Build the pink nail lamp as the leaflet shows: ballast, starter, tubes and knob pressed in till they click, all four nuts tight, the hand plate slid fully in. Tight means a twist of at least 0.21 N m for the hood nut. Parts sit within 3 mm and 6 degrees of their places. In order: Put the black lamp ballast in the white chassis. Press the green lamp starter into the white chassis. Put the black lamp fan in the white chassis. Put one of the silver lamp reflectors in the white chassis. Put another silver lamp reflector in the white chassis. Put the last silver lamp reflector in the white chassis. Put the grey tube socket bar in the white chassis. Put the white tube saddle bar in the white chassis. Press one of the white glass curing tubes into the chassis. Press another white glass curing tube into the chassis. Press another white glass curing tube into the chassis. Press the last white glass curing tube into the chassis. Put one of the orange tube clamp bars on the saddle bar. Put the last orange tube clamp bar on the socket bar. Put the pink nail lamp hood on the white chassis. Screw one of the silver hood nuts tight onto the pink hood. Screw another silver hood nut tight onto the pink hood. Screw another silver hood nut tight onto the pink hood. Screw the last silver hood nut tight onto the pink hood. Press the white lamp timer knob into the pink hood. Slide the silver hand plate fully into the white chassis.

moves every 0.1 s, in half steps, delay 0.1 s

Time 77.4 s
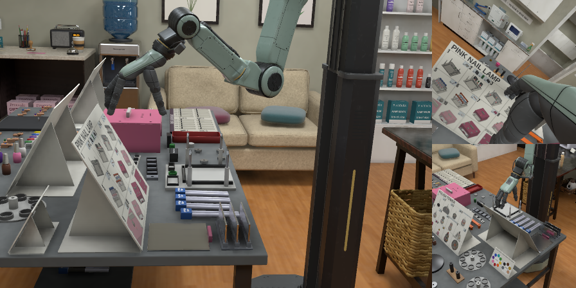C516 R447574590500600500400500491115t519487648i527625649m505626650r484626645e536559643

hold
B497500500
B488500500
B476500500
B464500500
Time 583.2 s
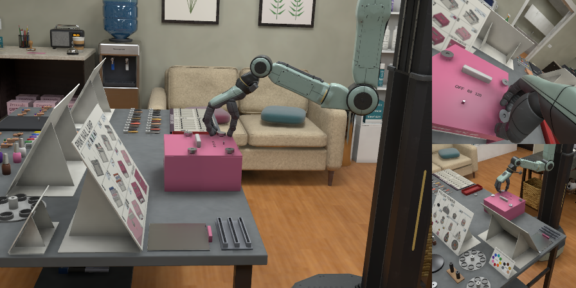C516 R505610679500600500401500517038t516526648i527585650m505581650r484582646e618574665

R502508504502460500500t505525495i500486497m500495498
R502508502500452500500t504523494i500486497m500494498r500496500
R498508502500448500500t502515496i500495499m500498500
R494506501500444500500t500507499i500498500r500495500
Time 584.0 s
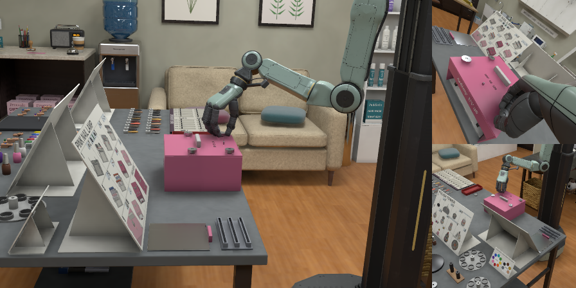C516 R507611679500600500417500444017t525538647i527574648m505576648r484576646e607574668

R492506503500488500500t494524491i500488496m500494498r500498500
R494506503500512500500
R494506501500530500500t492524492m501495499
R492506501502538502500t492524491
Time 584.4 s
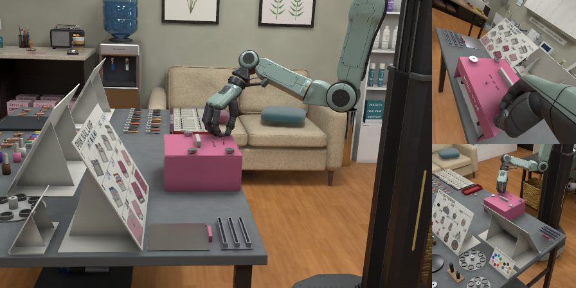C516 R507611679501600500419500442016t525539647i527574648m505575648r484574646e604574670

R492506501502538502500
R492506501500538502500i500490497
R492506503500538502500
R492506503502538502500t499525491i500492498m500492497
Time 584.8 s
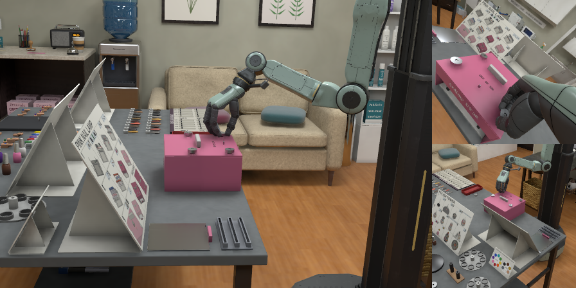C516 R507611678500600500405500468017t519538647i527572648m506577649r484574645e611574667

R492506503502538500500
R490506503500538500500
R489506505500538502500t504526491i499495498m500490497
R491506505500540502500
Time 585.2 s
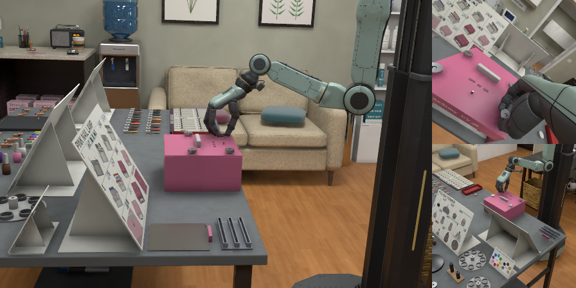C516 R506611678501600500400501495018t513537647i528569648m506579649r484574645e616574665

R491506505500538502500t509527491i499497499
R491506505502524500500
Rt511527491m500489496
hold
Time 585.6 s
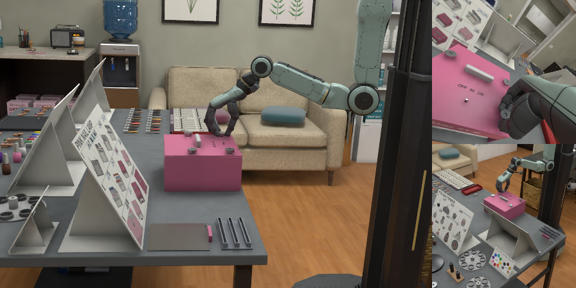C516 R506611678500600501401500516018t512537647i527569648m506579649r484574645e618574665

Rt512528491
hold
Rt510521494i499498499m500491497
R497506510t496504499i500499500m500497500
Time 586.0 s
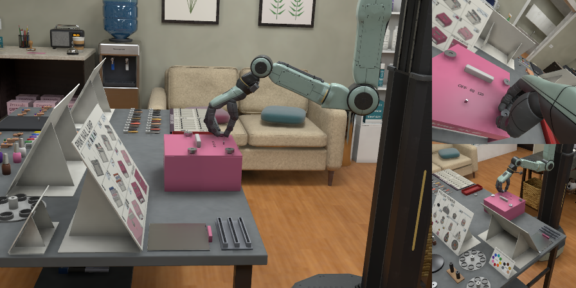C516 R506611678500600500401500516014t522541647i527568647m505579649r484574645e618574665

R499506512t491496500i500501500m500501500
Rt491496500i500502500r500501500
R501508512t491496500i500502500m500502500r500502500
R501508510500500500500i500502500
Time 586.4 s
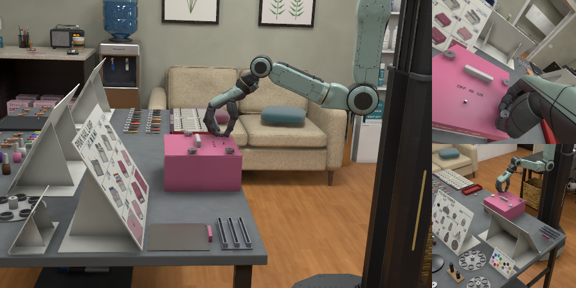C516 R505611678500600500401500517019t520536648i527570647m505579649r484574645e618574665

Rt492497499i500502500m500503500r500503500
Rt492497499i500502500m500501500
Rt491497499
Rt491496499i500502500m500501500r500502500
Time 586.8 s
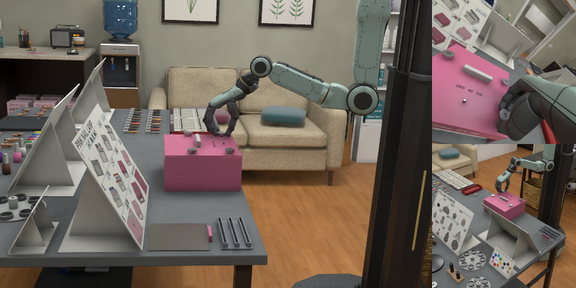C516 R506611679500600500401500517025t516533647i528573648m505581649r484577646e618574665

Ri500502500
R502506504
R502496502m501502501
R502486502t500498500i500499500
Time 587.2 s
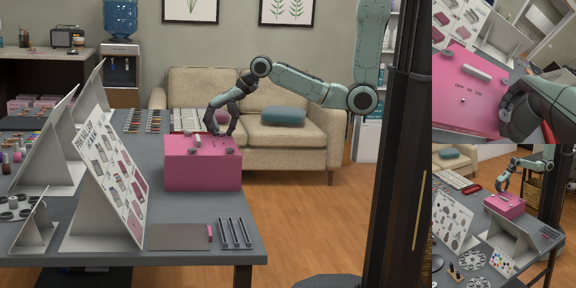C516 R506611679500600500401500517029t508530646i528576648m505582649r484579646e618574665

R500476500t503500501m500500501
R500470500t504501501m500499500
R500474500t506501501i500503501m499499500r500503500
R500484500t506500501i500505502r500504500
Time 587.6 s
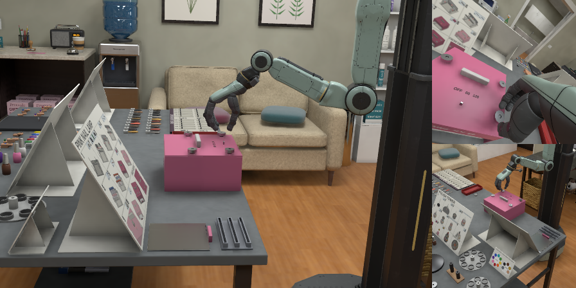C516 R506605679500600500401500517029t511530647i528575648m506582650r484579646e617574665

Rt506500501i499506502
Rt504500501
Ri500502500
Rt502500500i500501500
Rt501500500i500501500
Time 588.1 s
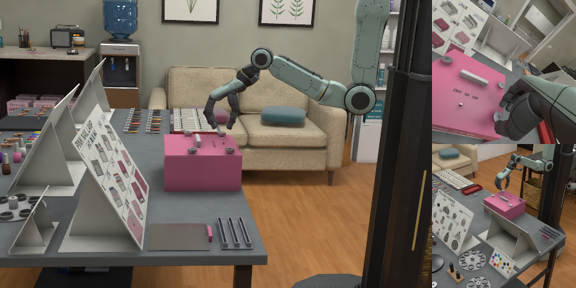C516 R506604679500600500401500517032t519530649i527581650m505582650r484583646e617574665

Rt501496501i500507502m500503501r500499499
Rt500483503i501520503m501514502r501485491
Rt500468501i503534501m502526502r502469472
Rt500465498i503533498m502533500r503468448
Rt500474496i502519497m502527498r502482451
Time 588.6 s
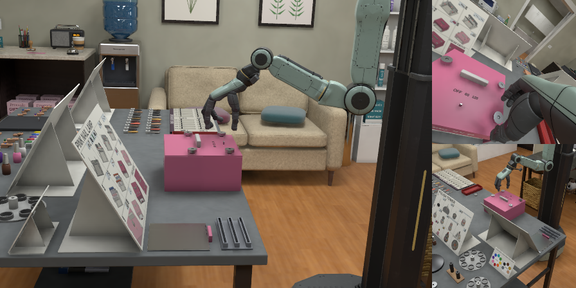C516 R506604679500600500401500517081t519506651i529610653m506602652r485557625e617574665

Ri501510497m501518497r501498468
Rr500501487
Rr500501494
hold
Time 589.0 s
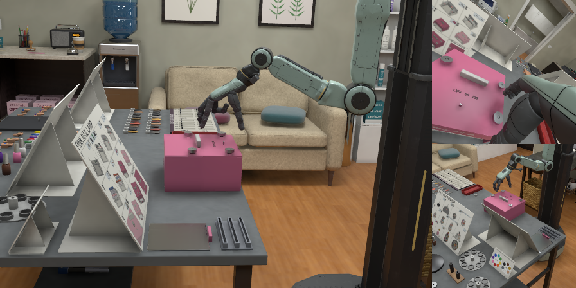C516 R506604679500600500401500517115t519487647i530623650m508625649r487548582e617574665

hold
R495504514t500508501i500497500m500495500
R487510529500498500500t500512501i500494500m500492500
R477518552500494500500t500513501i500492500m500489501
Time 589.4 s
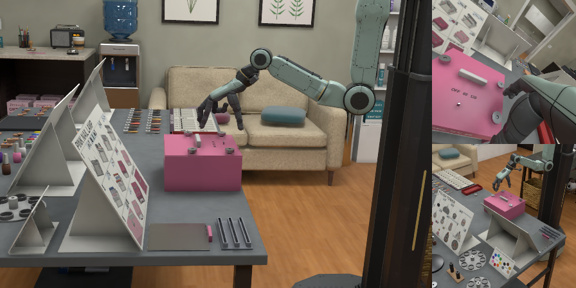C516 R504605682500600500401500516106t519495648i530618651m508621649r487549580e615574665

R469526571500492500500t500511500i501493498m500489500
R464530585500490500500t500511500i501493499m500489500
R463530589500490500500t500511500i500492500m500489500
R463530591502490502500t500511500i500491500m501490500
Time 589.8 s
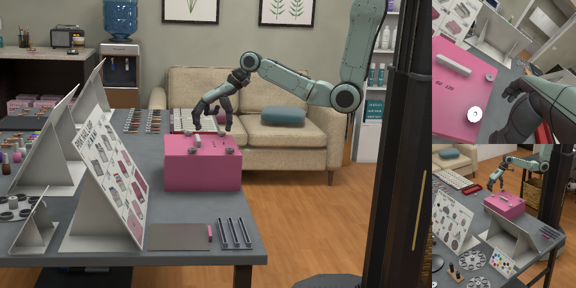C516 R498611698501600500400501509083t519507649i531609650m508609650r487549580e607574668

R461532591502490502500t500511500i500489500m501490500
R461532591502490500500t500510500i500489500m500489500
R461532591502490500500t500509500i500489500m500489500
R461532591502492502500t500508500i500489500m500489500
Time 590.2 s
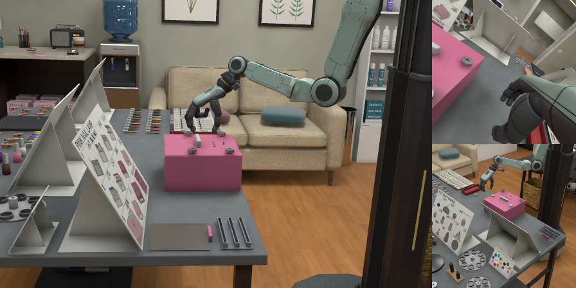C516 R489618718501600500400501501056t519520649i531596650m508595650r487549580e594572678

R463530589502492502500t500501500i500495500m500495500
R464530585502490500500t500502500i500495500m500496500
R466530577502492500500i500498500m500499500
R474530562502494502500t501511498i499494499m500495499r500500498
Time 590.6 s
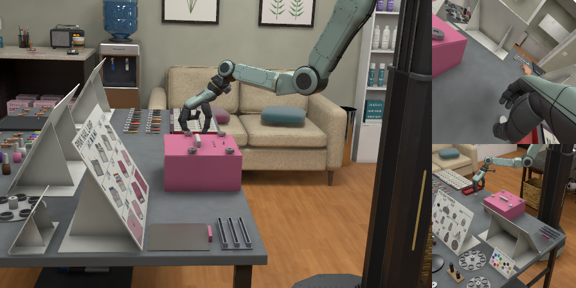C516 R481625738501600500400501494043t519525649i531587650m508587650r487549580e580565691

R482528544502496502500t500501500i500499500m500499500r500499500
R490522525t500505499i500497499m500497499r500499500
R495514510502498500500t500496501i500501501m500501501r500500501
R498508500
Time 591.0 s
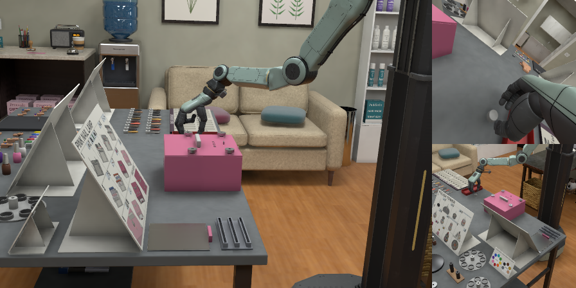C516 R477631747500600500400500491034t519530648i531584649m508584649r487548579e572558700

hold
Rt500499500
hold
R500500500
hold
Ri500500499
hold
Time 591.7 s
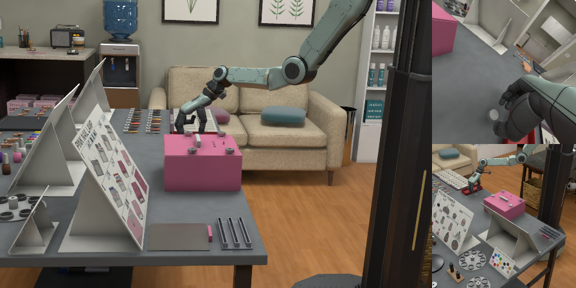C516 R477632747500600501400500490038t520527649i530585650m508585650r487548580e572558701

hold
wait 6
R501508494
R501516490
R501526488498500500500
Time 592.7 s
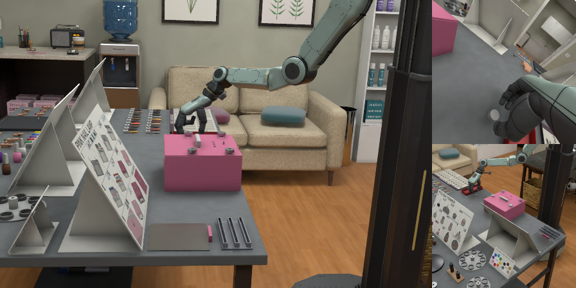C516 R477633746500600500400500490039t520527649i530585650m508585650r487548580e572558701

R501532490
R500526496
R500514500
R502506500
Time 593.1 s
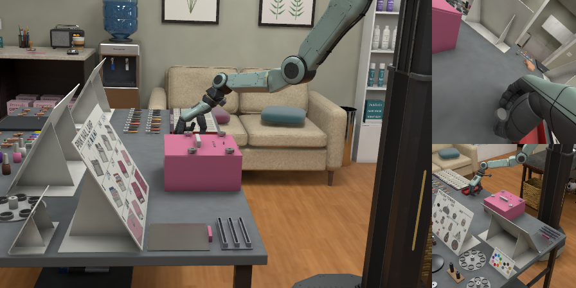C516 R477639744500600500400500490039t520527649i530585650m508585650r487548580e571558701

hold
R500500500
Rt500501500m500498499
Rt500505500i500496500m500494499
Rm500495500
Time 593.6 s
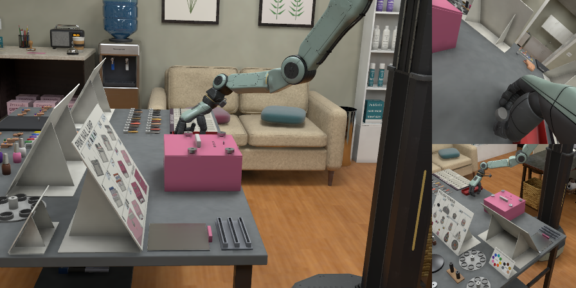C516 R477639744500600500400500490038t520527649i530585650m508585650r487548580e571557701

Rt500504500m500496500
Rt500504500i500496500m500496500
Rm500495500
Rt500504500i500496500
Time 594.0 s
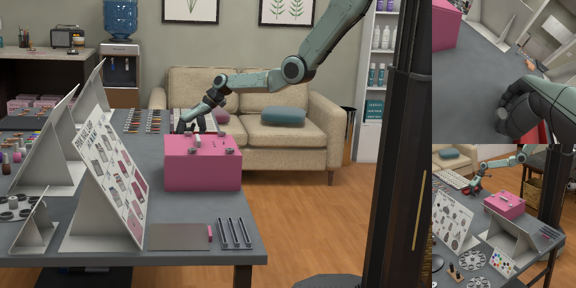C516 R477639744500600500400500490027t520533649i530580650m508579650r487548580e571557701

Rt500501500i500496500m500499500
Rt500499500i500496500m500501500
Ri500496500
Rt500507499i500499500m500497499
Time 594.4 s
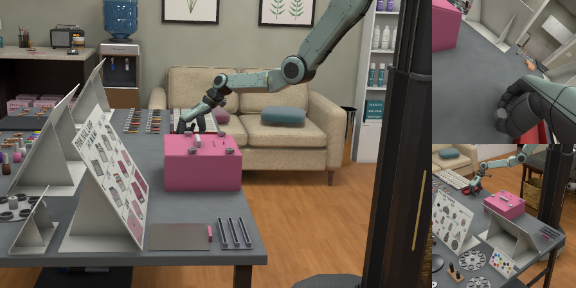C516 R477639744500600500400500490023t520534649i530576650m508577650r487548580e571557701

Rt501517496i499496499m499492498r500500497
Rt501515497m499493498r500500496
R500498500t501516495i499493497m500492497
R500486500t501518494i499492497m500491496r500500497
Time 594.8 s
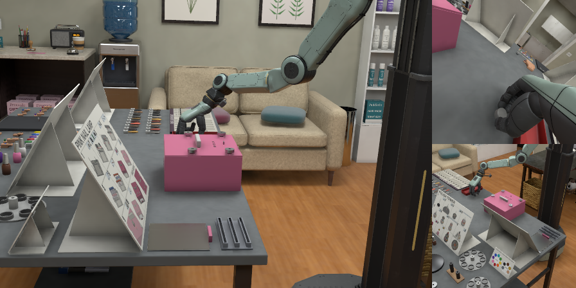C516 R477639744500600500400500490020t520536649i530576650m508575650r487548577e571557701

R500470496r500500497
R506446484500498500500r500500497
R511430471500494500500t502520494i499490497m499490496r500501497
R519430448500488500500t502523492i498489496m499488495r500501497
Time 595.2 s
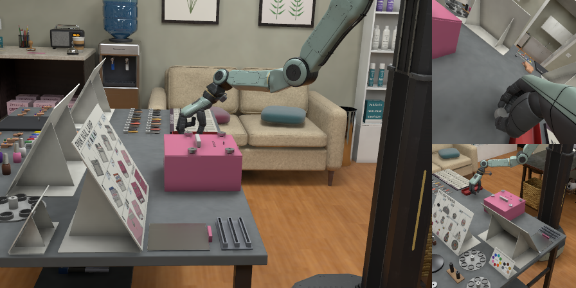C516 R478632743500600500401500490019t520537648i531575649m508575650r487548573e574560698

R525440426500482500500t502525491i498488496m500487494r500501497
R528452414498480498500r500501497
R531458411498480498500
R531460409498480498500r500501498
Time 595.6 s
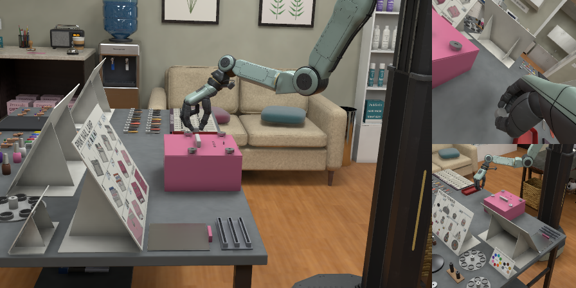C516 R483618728499600500402499478018t520537648i530575649m508575649r487550569e581566689

R531462407498480498500
R531464407498478500500
R531466407498478500500
R531470405498480498500
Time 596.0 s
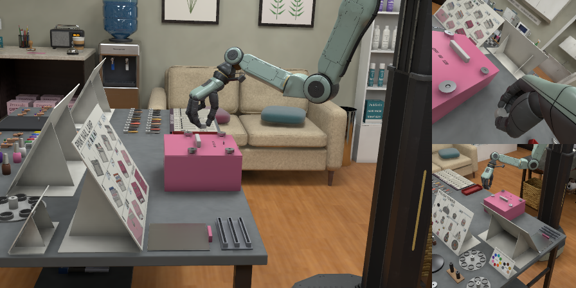C516 R490609708499600501407499464018t520537648i531575649m509575649r487551567e589570681

R533472405498480498500
R534474403498478498500
R532474403498478498500
R532478403498478500500
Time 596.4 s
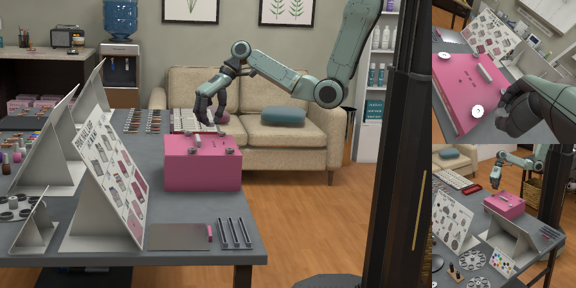C516 R497603687499600501414500450018t520537648i531575649m509575649r487551567e596572674

R534482403496480500500
R531488407496480498500
R528498414498482498500
R523514434498486500500
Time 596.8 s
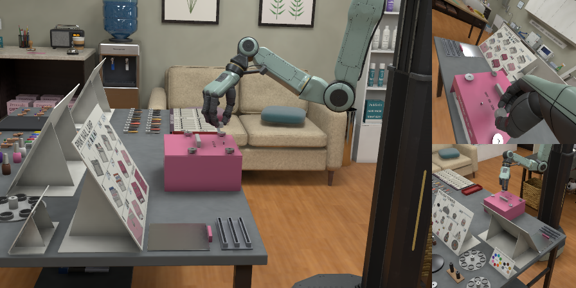C516 R504598666500600501422500437018t520537648i531575649m509575649r487551567e602574669

R514530457498490500500
R506532478t501522492i498489496m499488495r500501500
R503524492t501520494i499491497m499490496
Rt501517495i499492498m499491496
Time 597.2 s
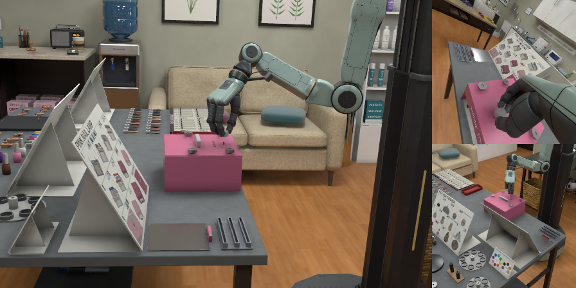C516 R508603655500600501427500431018t520537648i531575649m508575649r487551567e607574667

R500502500
hold
hold
hold
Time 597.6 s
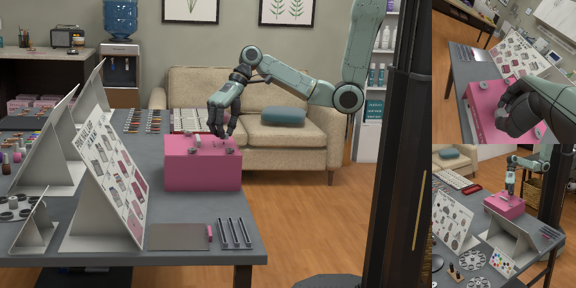C516 R508605655500600500427500431019t520537648i531575650m508575649r487552567e607574667

hold
R500500500
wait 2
R500504500t500516496i498493498m500492497
R500508500t500514496
R500508502i499494498m500493497
R500508502t500514496
